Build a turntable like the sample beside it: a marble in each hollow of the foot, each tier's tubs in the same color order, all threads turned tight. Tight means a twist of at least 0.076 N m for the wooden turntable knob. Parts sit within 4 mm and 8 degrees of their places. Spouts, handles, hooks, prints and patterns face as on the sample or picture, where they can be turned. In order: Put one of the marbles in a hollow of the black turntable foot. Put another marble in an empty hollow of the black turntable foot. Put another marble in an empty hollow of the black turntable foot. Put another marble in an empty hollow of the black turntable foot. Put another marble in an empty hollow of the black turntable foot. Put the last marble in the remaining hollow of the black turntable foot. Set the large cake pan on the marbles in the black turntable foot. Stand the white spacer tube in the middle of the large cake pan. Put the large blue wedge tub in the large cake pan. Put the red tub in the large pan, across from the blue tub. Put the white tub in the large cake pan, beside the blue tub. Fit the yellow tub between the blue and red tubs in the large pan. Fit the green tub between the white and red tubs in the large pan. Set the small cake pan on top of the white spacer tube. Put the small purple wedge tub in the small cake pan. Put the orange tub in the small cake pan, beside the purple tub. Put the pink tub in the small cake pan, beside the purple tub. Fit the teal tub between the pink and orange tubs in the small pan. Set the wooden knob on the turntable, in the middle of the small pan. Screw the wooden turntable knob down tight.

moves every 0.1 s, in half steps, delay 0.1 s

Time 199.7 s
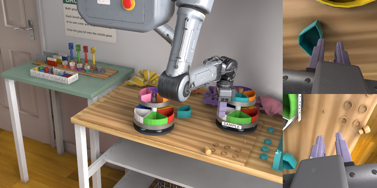C524 R588674583500600500493500400024e530611516 L548687645500600500430500571024e492570655

L515508503e509514480
Le502504496
L500500503500500500500
hold
L500500500
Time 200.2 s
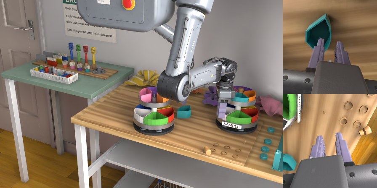C524 R588674583500600500493500400024e530611516 L553689646500600500431500573024e495574650

hold
hold
hold
L498502501
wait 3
L500508500
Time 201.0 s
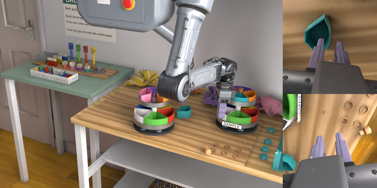C524 R588674583500600500493500400024e530611516 L553689646500600500431500573024e495574650

L502518499
L502530499
L500538500e504532466
L500534500e500530469
L500522500e502516478
